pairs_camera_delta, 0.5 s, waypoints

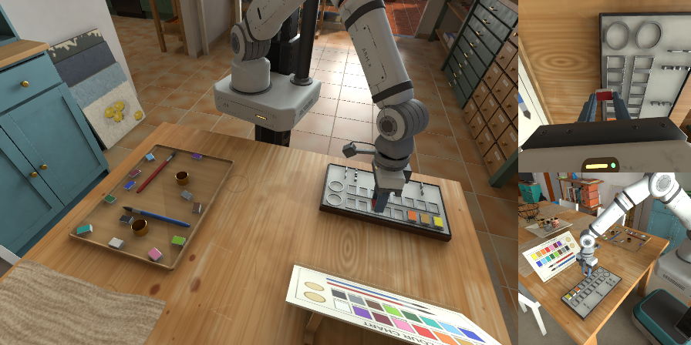R 293 73 649, 8 78 62, 21 -63 75, 29. Camera 574, 1 -72 -70

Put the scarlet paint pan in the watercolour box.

position x=+70 y=+12 z=+6 rotation rx=-0.8 ry=+4.2 rz=+3.1 grip=-2
